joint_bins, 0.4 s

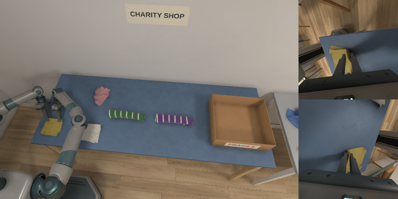R joints 83 5 -82 57 110 -105 -32, 600 36 848, -52 13 -84, -85 0 53, 11. L joints 87 25 -91 71 116 -103 -40, 599 136 847, -52 -12 -84, 85 -1 -53, 21. Torso joints 599. Base. Camera 3 -807 2245, 53 7 -85, 10 -99 -2

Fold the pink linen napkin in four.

130 126 128 123 128 126 125 43 131 126 125 123 130 127 125 43 127 128 128 128
